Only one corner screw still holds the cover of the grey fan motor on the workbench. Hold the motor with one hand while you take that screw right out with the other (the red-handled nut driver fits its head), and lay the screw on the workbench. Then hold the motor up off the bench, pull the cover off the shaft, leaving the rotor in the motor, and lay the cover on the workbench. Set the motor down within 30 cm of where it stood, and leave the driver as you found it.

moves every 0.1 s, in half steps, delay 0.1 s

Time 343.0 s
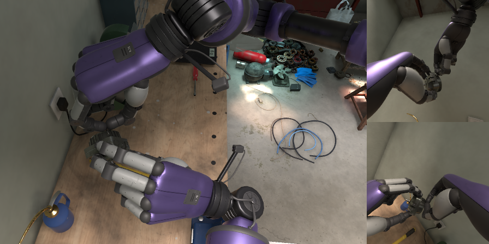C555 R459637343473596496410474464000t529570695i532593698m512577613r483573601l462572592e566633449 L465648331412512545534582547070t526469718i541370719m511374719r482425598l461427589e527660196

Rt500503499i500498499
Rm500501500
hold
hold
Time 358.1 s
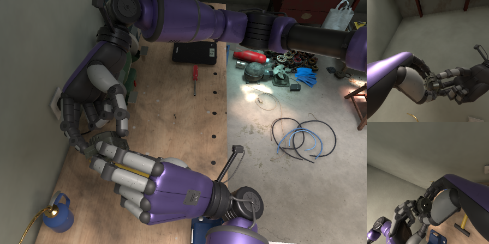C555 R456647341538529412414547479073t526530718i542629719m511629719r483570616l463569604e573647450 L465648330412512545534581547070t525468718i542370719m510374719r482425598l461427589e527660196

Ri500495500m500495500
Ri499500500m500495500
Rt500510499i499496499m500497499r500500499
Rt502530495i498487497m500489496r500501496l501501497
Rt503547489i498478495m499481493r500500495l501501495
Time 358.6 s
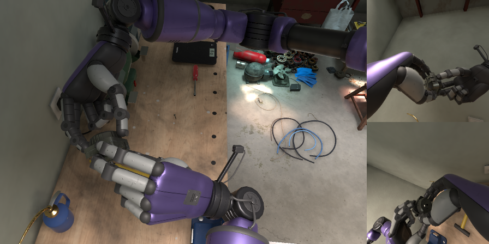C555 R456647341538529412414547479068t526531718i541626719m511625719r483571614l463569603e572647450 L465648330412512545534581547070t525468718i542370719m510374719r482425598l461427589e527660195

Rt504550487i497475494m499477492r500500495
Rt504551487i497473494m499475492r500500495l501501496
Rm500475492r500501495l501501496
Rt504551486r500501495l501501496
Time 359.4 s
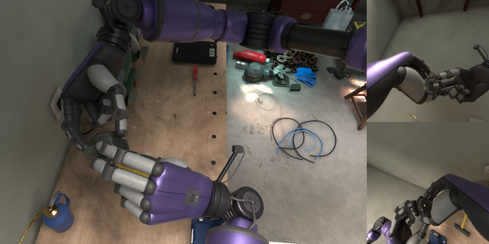C555 R456647342538529412414547479066t526533718i542625719m511625719r483572601l462572591e572647450 L465648330411511545534582547070t525468718i542370719m510374719r482425598l461427589e527660196

Rr500502497l500501498
hold
Rr499503499
R502496501
R501496504
R502496506
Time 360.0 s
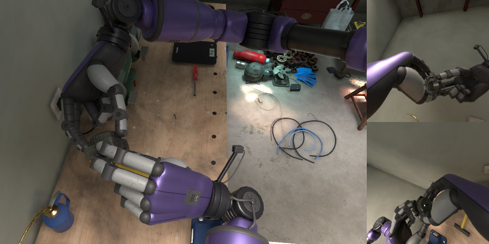C555 R456647342538529412414547479066t526533718i542625719m511625719r482575598l461573589e572647450 L465648330411511545534582547070t525468718i542370719m510374719r482425598l461427589e527660196

R502496506
R500494506
R500494506
R500494508
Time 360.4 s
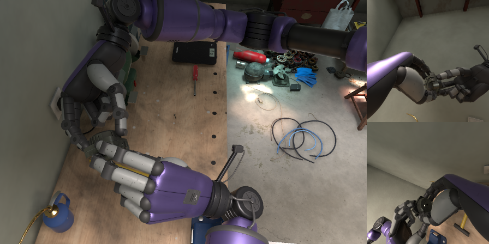C555 R456646342538529412415547479066t526533718i542625720m511625719r482575598l461573589e572647450 L464648331412511545534582547070t525469718i542370719m510374719r482425598l461427589e527660196

R498494509
R499494511
R497494511
R497492513
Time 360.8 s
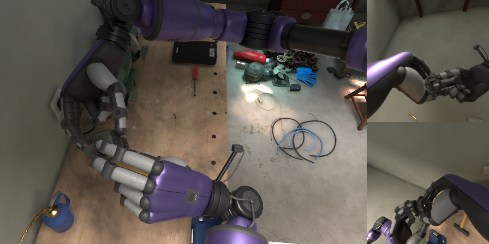C555 R456646343538529412415547479066t526533718i542625720m511625719r482575598l461573589e572647450 L464648331412511545534582546070t526469718i542370719m510375719r482425598l461427589e527660196

R499492511
R502494506
hold
hold
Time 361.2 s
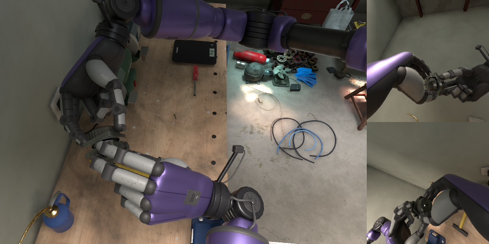C555 R455646345538529412414547479066t525533718i542625720m511625719r482575598l461573589e572646450 L465648330412511545534581547070t526468718i542370719m510374719r482425598l461427589e527660195

R502496499
Rt506551486r500501499
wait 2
R495490520
R486484541
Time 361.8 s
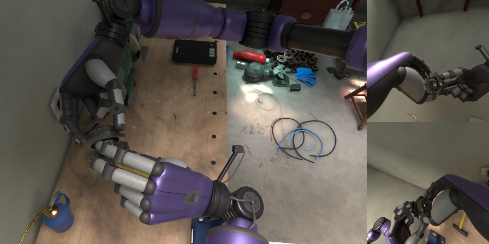C555 R455645345538529412414547479066t526533718i542625720m511625719r482575598l461573589e572646450 L465648330412511545534581547070t526468718i542370719m510374719r482425598l461427589e527660196

R480478557
R480484559502500501500
R492498554508498506500e474474486
R506518548516496512500
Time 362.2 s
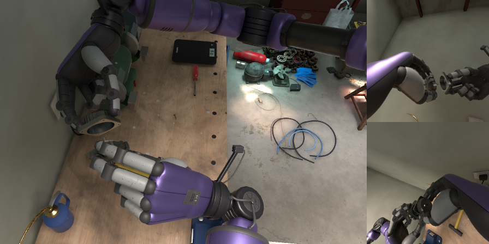C555 R450643357538530412414547479066t526533718i542625720m511625719r482575598l461573589e570641450 L465648330412511545534581547070t526468718i542370719m510374719r482425598l461427589e527660196

R521538540525494516500
R530548535530494519500
R533554533530494521500
R535556530530492521500
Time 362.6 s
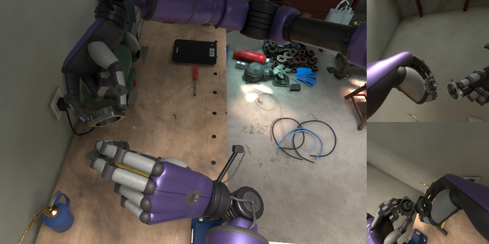C555 R453651365537547420410541483066t526533718i542625720m511625719r482575598l461573589e574640455 L465648330412511545534581547070t526468718i542370719m510374719r482425598l461427589e527660196

R535558530530492519500
R533556531530492519500
R535556532530492519500
R535558530530490519500e516496512
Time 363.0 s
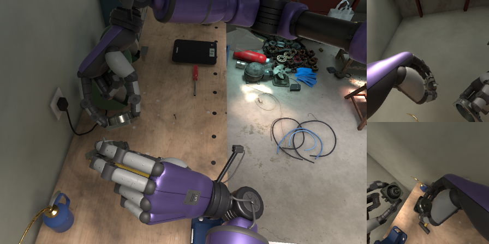C555 R460666373532569435406530486066t526533718i542625720m511625719r482575598l461573589e583639462 L465648330412511545534581547070t526468718i542370719m510374719r482425598l461427589e527660196

R535558530529490517500e518498512
R535556530529492517500
R535558530527492518500
R537560530527492518500
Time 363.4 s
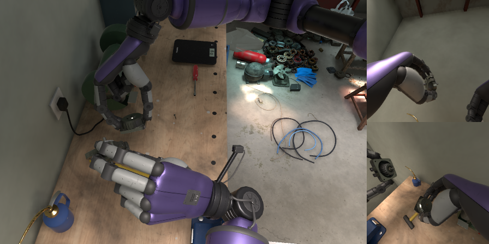C555 R466680381524586455403520486066t526533718i542625720m511625719r482575598l461573589e593638468 L465648330412511545534581547070t526468718i542370719m510374719r482425598l461427589e527660196

R537560530529490517500
R536562528530490519500
R536564528530492519500
R536564528527492518500
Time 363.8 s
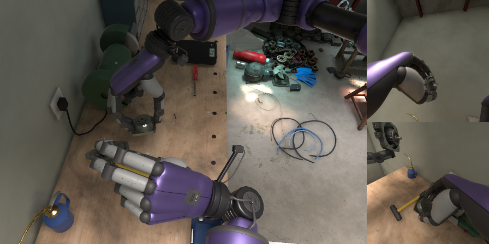C555 R472694388512597477402509484066t526533718i542625720m511625719r482575598l461573589e603637474 L465648330412511545534581547070t526468718i542370719m510374719r482425598l461427589e527660196

R534564528524492514500
R529566523522494513500
R520568520514496507500
R512568513e491526488 Lt505449486i497527494
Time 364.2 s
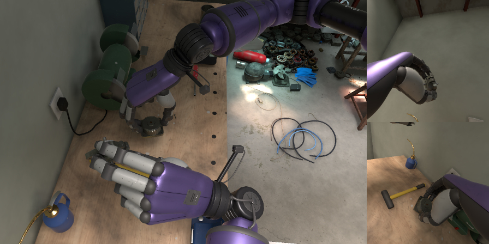C555 R478710396499600499402499480066t526533718i542625720m511625719r482575598l461573589e614639477 L465648330412511545534581547070t526468718i542370719m510374719r482425598l461427589e527660196

R503568512e486530485
R503564510500500500500e483530484
R505556505
R502542501
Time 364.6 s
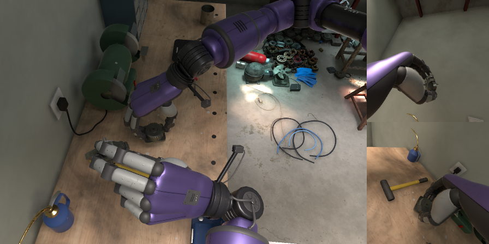C555 R479726398500600500402500478066t526533718i542625720m511625719r482575598l461573589e615642476 L465648330412512545535581547070t525468718i542370719m510374719r482425598l461427589e527660195

R502536499
R502532499
R502518501
hold
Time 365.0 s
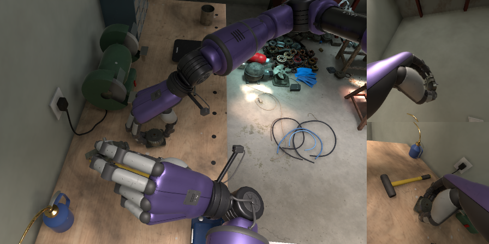C555 R479734399500600500402500479066t526533718i542625720m511625719r482575598l461573589e615645475 L465648330412512545535581547070t525468718i542370719m510374719r482425598l461427589e527660195

hold
hold
hold
hold
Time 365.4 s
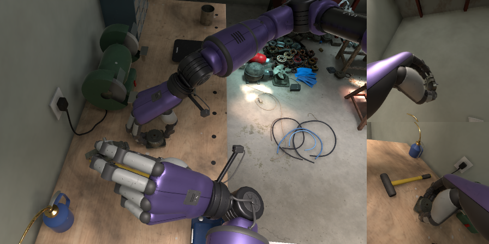C555 R479734399500600500402499479066t526533718i542625720m511625719r482575598l461573589e616645476 L465648330412511545534581547070t525468718i542370719m510374719r482425598l461427589e527660196

Rt506551486m499475491
R502498499
hold
hold
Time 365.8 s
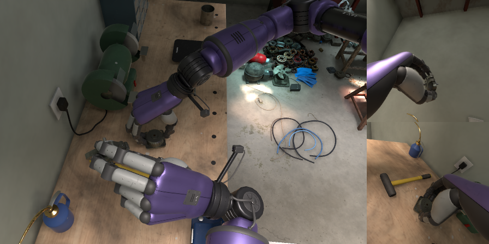C555 R479734399500600500402500479066t527533718i542625720m510625719r482575598l461573589e615645475 L465648330412511545534581547070t525468718i542370719m510374719r482425598l461427589e527660196

R502496501501500502500
hold
R502498501
R502504499
